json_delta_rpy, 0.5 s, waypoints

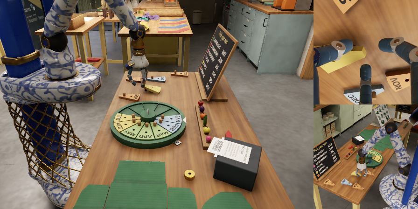R 422 125 45, 1 0 -100, -71 70 -1, 41, tips 0 -28 146, 25 14 147, -25 14 146. Base. Camera 824 -860 527, -26 83 -50, 95 30 0

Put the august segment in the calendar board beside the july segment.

{"arm": {"position": {"x": -0.9, "y": 1.6, "z": -19.1}, "rotation": {"roll": 0.1, "pitch": 0.3, "yaw": -7.2}, "thumb": {"thumb_x": 0.0, "thumb_y": -0.1, "thumb_z": 0.0}, "index": {"index_x": 0.1, "index_y": 0.2, "index_z": -0.1}, "middle": {"middle_x": -0.1, "middle_y": 0.2, "middle_z": -0.1}}, "base": {"forward": 0.2, "left": -0.1, "turn_left": 0.0}}
